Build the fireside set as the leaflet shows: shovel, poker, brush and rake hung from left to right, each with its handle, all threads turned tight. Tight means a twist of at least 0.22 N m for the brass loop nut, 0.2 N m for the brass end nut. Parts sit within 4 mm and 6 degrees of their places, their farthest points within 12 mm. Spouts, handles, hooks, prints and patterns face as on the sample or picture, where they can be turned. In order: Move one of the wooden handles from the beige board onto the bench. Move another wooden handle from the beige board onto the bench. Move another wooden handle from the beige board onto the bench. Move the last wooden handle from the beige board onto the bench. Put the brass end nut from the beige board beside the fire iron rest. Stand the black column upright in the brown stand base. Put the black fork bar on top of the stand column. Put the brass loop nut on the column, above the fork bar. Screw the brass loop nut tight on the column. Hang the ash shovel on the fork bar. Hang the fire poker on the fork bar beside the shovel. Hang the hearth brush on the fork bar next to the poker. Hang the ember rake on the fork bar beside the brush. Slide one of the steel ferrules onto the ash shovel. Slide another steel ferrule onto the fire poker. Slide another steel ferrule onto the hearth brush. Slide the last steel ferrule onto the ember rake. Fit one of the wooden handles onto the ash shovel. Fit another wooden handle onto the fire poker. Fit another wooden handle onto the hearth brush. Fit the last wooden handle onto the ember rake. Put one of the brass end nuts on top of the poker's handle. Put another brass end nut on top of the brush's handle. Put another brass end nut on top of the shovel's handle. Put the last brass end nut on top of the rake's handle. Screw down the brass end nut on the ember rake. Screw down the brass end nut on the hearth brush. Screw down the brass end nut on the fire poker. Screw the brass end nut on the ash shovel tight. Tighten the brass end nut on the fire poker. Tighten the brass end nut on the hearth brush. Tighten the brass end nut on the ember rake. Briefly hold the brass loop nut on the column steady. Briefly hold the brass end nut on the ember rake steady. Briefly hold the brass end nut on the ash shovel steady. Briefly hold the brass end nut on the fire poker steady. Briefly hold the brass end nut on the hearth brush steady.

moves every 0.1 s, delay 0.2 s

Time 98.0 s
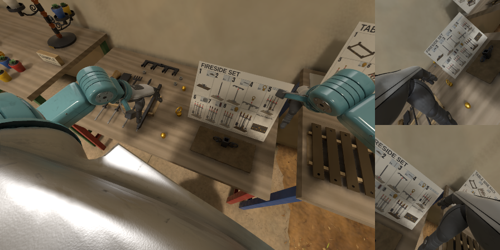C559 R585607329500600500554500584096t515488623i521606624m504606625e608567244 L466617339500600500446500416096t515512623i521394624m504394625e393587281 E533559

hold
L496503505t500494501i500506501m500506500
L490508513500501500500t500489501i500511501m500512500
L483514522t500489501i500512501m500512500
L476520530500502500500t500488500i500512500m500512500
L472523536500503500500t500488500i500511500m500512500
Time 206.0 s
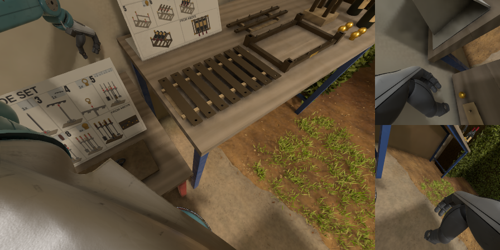C559 R585674173500600500554500584050t515514625i521580625m504579625e554562128 L397604404475597492460483410040t515481624i521425625m504425625e393539317 E533559

hold
L500501500
R500505499e500504501 L500507500e500509500
R499513499e501511504 L500516500e499520501
R500521500499500500500e501518506 L500523500499500501500e499527501
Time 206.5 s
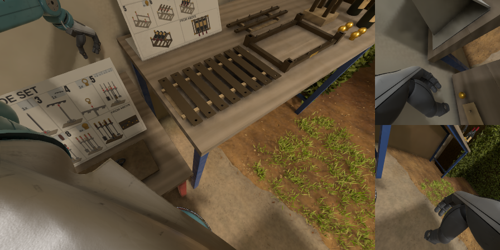C559 R585674173500600500554500584050t515514625i521580625m504579625e554562128 L397604404475597492461483410040t515481624i521425625m504425625e393539317 E533559

R500523501e501521507 L500524501e499528501
R500522500e501520507 L499521500500500500500e498525500
R500517500501500500500e501516505 L499515500e499517498
R501509501 L500506500501500499500e499508498
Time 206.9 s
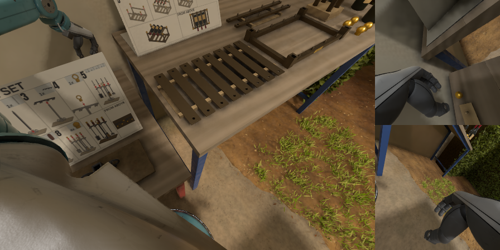C559 R582674169500600499554501584050t515514625i521580625m504579625e552560126 L395604400475596491461481410040t515481625i521425625m504425625e391541314 E533559

L500500499e500501498
Le501500499
hold
hold
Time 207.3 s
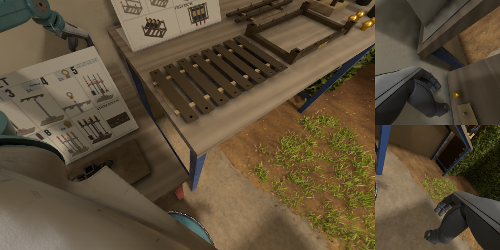C559 R581673167500600500554501584050t515514625i521580625m504579625e551559126 L393603398475597492461483410040t515481625i521425625m504425625e388540311 E533559

L500507502
L500514503
L500519504
L500521504500499500500
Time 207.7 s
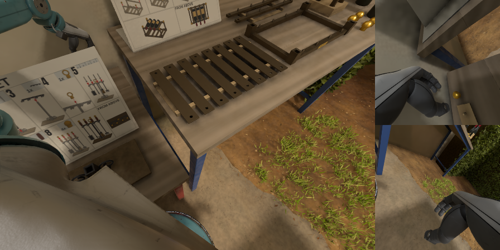C559 R581673167500600500554501584050t515514625i521580625m504579625e551560126 L393604398475597492461483410040t515481624i521425625m504425625e388540311 E533559

L500521504
L500521504
L500518504
L500514503
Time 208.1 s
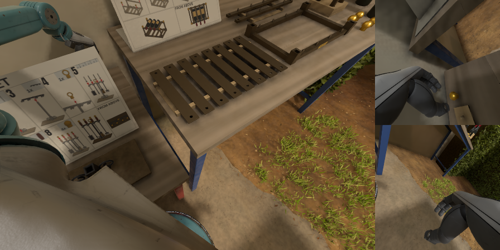C559 R581673167500600500554501584050t515514625i521580625m504579625e551560126 L393612400476597492461482409040t515481625i521425625m504425625e391543314 E533559

L500508501
hold
hold
hold
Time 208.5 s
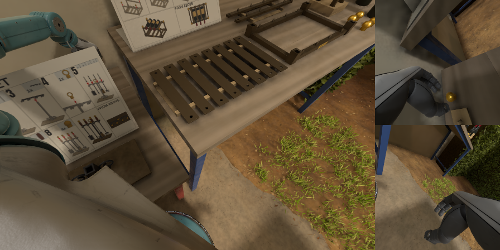C559 R581673167500600499554501584050t515514625i521580625m504579625e551559126 L393618401476597492461483409040t515481624i521425625m504425625e393546316 E533559

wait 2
Le501494502
L500500501
L500499501501499500500
Le500496502
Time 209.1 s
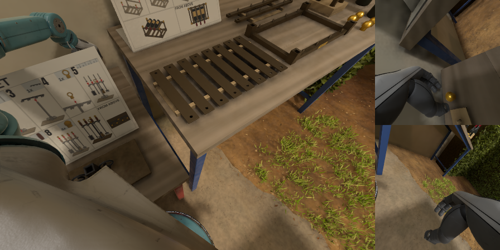C559 R581673167500600499554501584050t515514625i521580625m504579625e551560126 L393619401475597492461482410040t515481624i521425625m504425625e393545316 E533559

hold
Le501494502
hold
Le502494503
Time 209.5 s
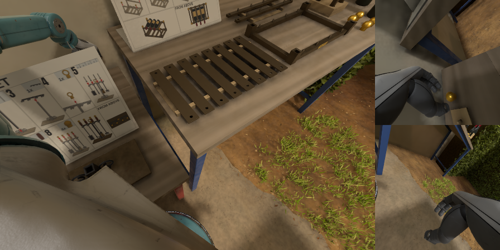C559 R581673167500600499554501584050t515514625i521580625m504579625e551560126 L393618401476597492462483409040t515481625i521425625m504425625e394543317 E533559

hold
Le502494503
hold
Le503492504
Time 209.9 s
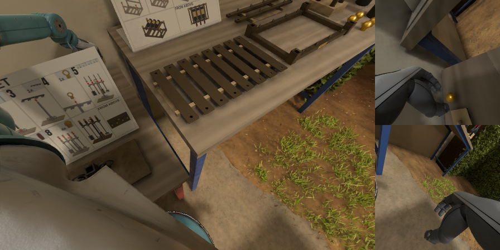C559 R581674167500600500554501584050t515514625i521580625m504579625e551560126 L393618401476597492462483409040t515481624i521425625m504425625e394541318 E533559

hold
hold
L499501499
hold
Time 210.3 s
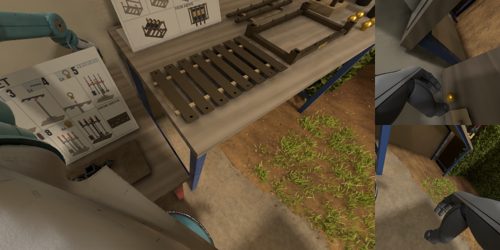C559 R581673167500600500554501584050t515514625i521580625m504579625e551560126 L394618402476597493462484409040t515481624i521425625m504425625e395539319 E533559

hold
L499505500
L499511500
L499514500
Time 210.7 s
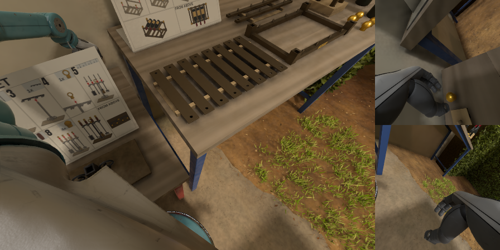C559 R581673167500600499554501584050t515514625i521580625m504579625e551560126 L393618401476597492462483409040t515481625i521425625m504425625e395539319 E533559

L500514500
L500514499
L499514500
L499513500499500500500
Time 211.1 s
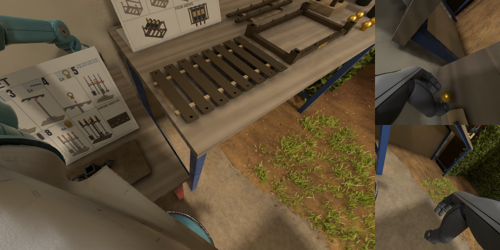C559 R581673167500600499554501584050t515514625i521580625m504579625e551560126 L393624401476597492462483409040t515481625i521425625m504425625e397541320 E533559

L500511500
L500507499
hold
hold
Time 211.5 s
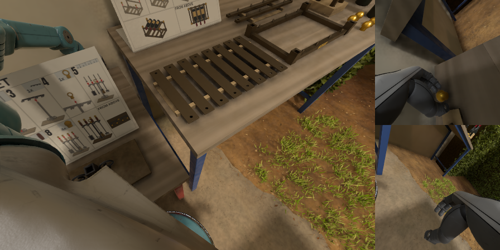C559 R581673167499600499554501584050t515514625i521580625m504579625e551560126 L393629401476597491462482409040t515481625i521425625m504425625e400543322 E533559

Lt500496500i500502500m500503500
Lt500493500i500504500m500505500
Li500504500m500505500
Lt500495500i500504500m500505500
Lt500496500i500504500m500505500
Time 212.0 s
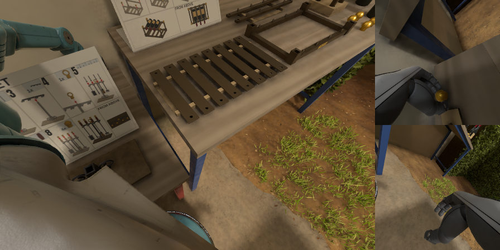C559 R581673167500600499554501584050t515514625i521580625m504579625e551560126 L393630401476597491462482409032t515476625i521428625m504429625e400544322 E533559

Lt500496500i500504500m500505500
Lt500496500i500504500m500505500
Lt500496500i500504500m500501500
Lt500501499i500505500
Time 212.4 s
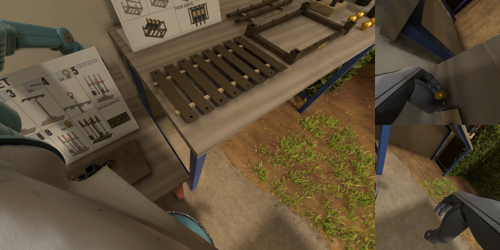C559 R581673167500600499554501584050t515514625i521580625m504579625e551560126 L393630401476597491462482409023t515471625i521433625m504434626e400544322 E533559

Lt500495499i500502500m500503499
Lt500490497i500504498m500505498
Lt501491498i500502499m500503499
Lt501491498i500504499m500503499
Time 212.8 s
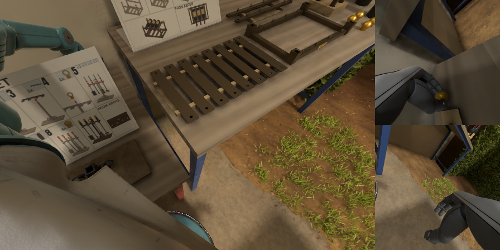C559 R581673167500600499554501584050t515514625i521580625m504579625e551560126 L393630401476597491462482409021t515472625i521435626m504436626e400544322 E533559

Lt500491498m500504499
Lt500490498i499505499
hold
hold
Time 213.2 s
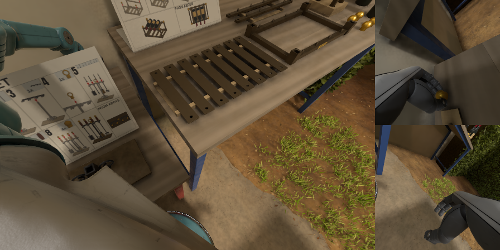C559 R581673167500600499554501584050t515514625i521580625m504579625e551560126 L393630401476597491462482409020t516470624i521435625m504436626e400544322 E533559

L500491500
L500481500e489496492
L500474500
L499473500t500490497i500506498m501505498
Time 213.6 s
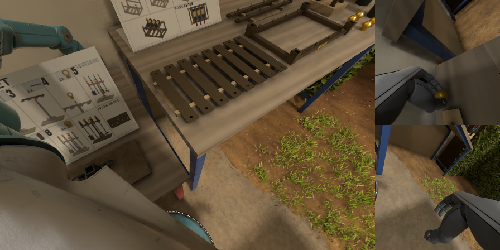C559 R581673167500600499554501584050t515514625i521580625m504579625e551560126 L393627401476597491462482409020t516470625i521434625m504435626e399543322 E533559

L501475501t500489497i500507498
L500480500t500488496i500508498m500506498
L500488500t500487496m500506498
L500495500
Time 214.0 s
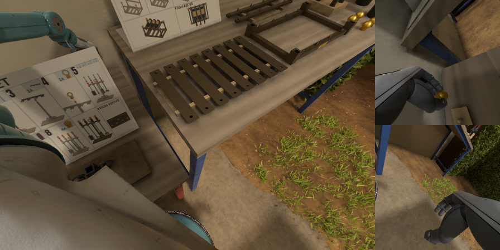C559 R581673167500600499554501584050t515514625i521580625m504579625e551560126 L393616401475597491462482409019t516470625i521435625m504436626e394540318 E533559

hold
hold
hold
R500496501e499497499 L500495500e499501497
R501488501501500499500e497491497 L500486500501500500500e497497495
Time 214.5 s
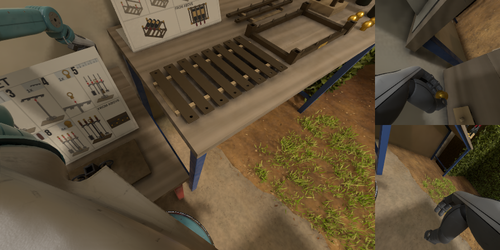C559 R581673167500600499554501584050t515514625i521580625m504579625e551560126 L393614401476597491462482409019t515470624i521435625m504436626e393540317 E533559

R501480501e496484494 L500478499e497492494
R500477500e497481493 L500475500e499488496
R500481500e498483494 L500479500e501488498
R500483500e498485495 L501481501e502488499
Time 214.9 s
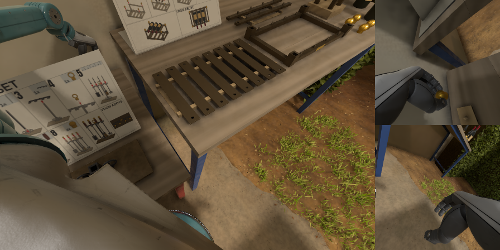C559 R583672169501600501554499584050t515514625i521580625m504579625e551560127 L394612403476597492462483409019t515470624i521435625m504436626e394543317 E533559

R500483500e498485495 L500482500e502488498
R500482499e498484495 L500482500e503488499
R500481500e498483494 L501481500e503488499
R500480500e498482494 L501481500e504489499
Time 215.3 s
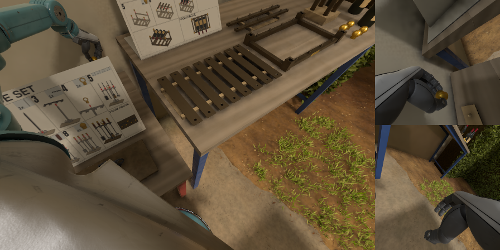C559 R585672173500600500554499584050t515514625i521580625m504579625e553561128 L396612407476597492462483409019t515470624i521435625m504436626e397546320 E533559

R499482499e498484495 L500484500e506491500
R499488499499500501500e499489497 L500490500e507496501
R500496499 L500497500e505502502
Le501505501
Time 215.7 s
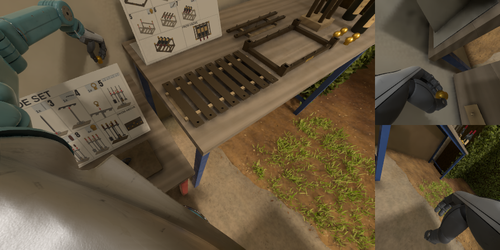C559 R587674177500600500554500584050t515514625i521580625m504579625e554564129 L399614411476597492462483409019t515470624i521435625m504436626e401551324 E533559

L501500501500500500500
hold
R500499500
hold
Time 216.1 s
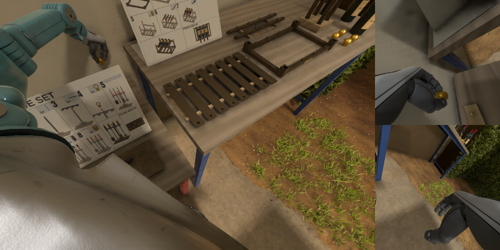C559 R588675177500600499554501584050t515514625i521580625m504579625e555564129 L399616411476597492462483409019t515470624i521435625m504436626e403553324 E533559

hold
Le501507500
Le502512499
hold
Le503510500
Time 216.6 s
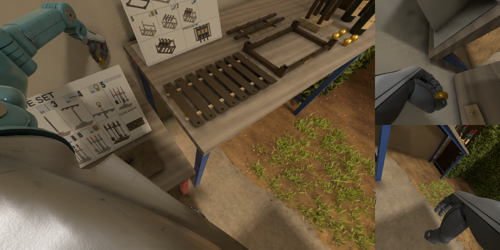C559 R588675177500600500554501584050t515514625i521580625m504579625e555564130 L399615411476597492462483409019t515470624i521435625m504436626e403554324 E533559

L500499500e505512500
Le505512500
Le506511501
Le506511501
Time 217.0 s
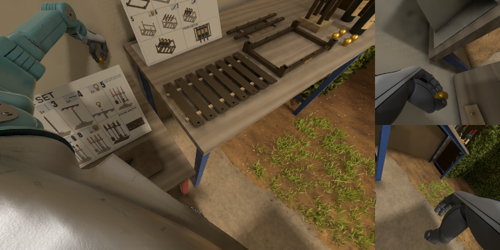C559 R588675177500600500554501584050t515514625i521580625m504579625e555564130 L399616411476597492462483409019t515470624i521435625m504436626e404559324 E533559

Le507511502
Le508511502
hold
hold
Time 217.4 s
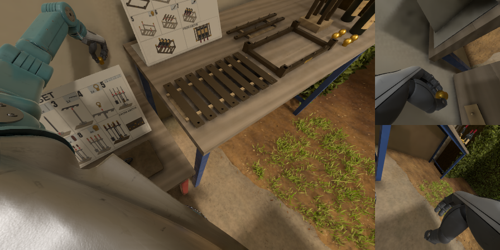C559 R588675177500600500554501584050t515514625i521580625m504579625e555564129 L399616411476597492462483409019t515470624i521435625m504436626e407563324 E533559

hold
L505490498500498500500
L511478496500495500500
L517466493500493500500
